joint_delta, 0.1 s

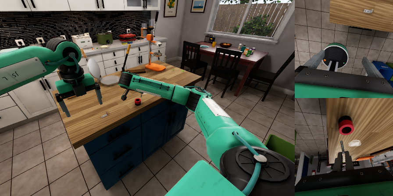R joints 69 46 -66 86 30 -104 -85, 717 -462 104, 28 -64 -71, 92 38 1, 8. L joints 103 4 -86 79 -78 97 -104, 571 -93 249, 0 0 -100, 0 -100 0, 110. Torso joints 668. Camera 126 -56 561, 64 -50 -58, -61 -79 0

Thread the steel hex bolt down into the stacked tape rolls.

R497499430559380515521492 L500500500499500500500500
